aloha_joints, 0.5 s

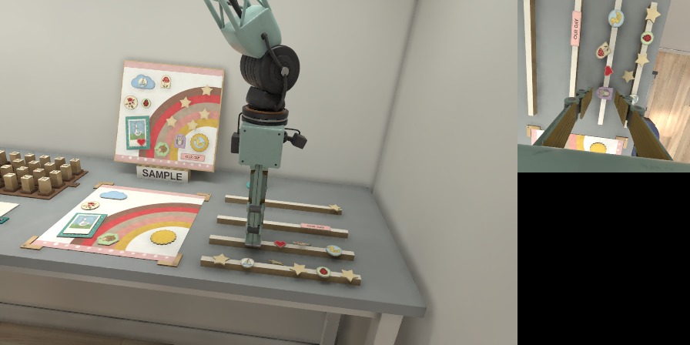R joints 57 44 100 0 36 34, 464 -669 56, 0 0 -100, -100 2 0, 58. Torso joints 121. Camera -198 -687 464, 92 3 -39, 6 -99 8
[0.996, 0.764, 1.743, 0.004, 0.633, 0.588, 0.33, 0.121]

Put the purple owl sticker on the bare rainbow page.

[0.997, 0.786, 1.751, 0.002, 0.600, 0.590, 0.33, 0.121]
